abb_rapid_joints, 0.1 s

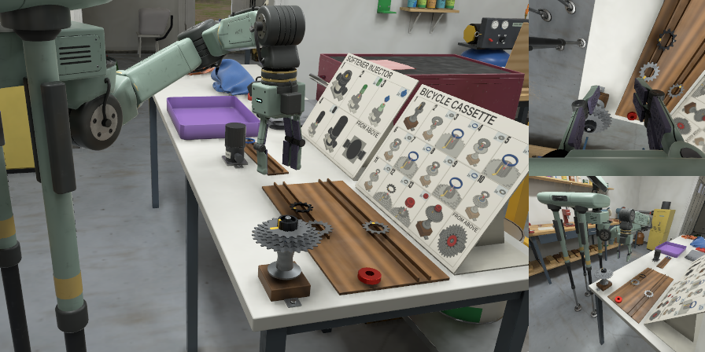R joints -16 104 66 123 -114 -98 -12, 461 -286 977, 0 -5 -100, 98 -18 1, 55. Torso joints 618. Base. Camera -237 -908 1322, 68 63 -37, 70 -72 5
MoveAbsJ [-15.5,104.3,66.3,123.0,-114.0,-98.4,-12.3], vmax, fine, tool0;
g_MoveTo 55.1;
Set_torso [617.7];
Set_base [0.0,0.0,0.0];

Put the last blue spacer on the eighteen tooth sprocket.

MoveAbsJ [-24.2,103.7,65.9,123.6,-114.3,-99.4,-3.3], vmax, fine, tool0;
Set_base [0.0,-0.1,0.0];
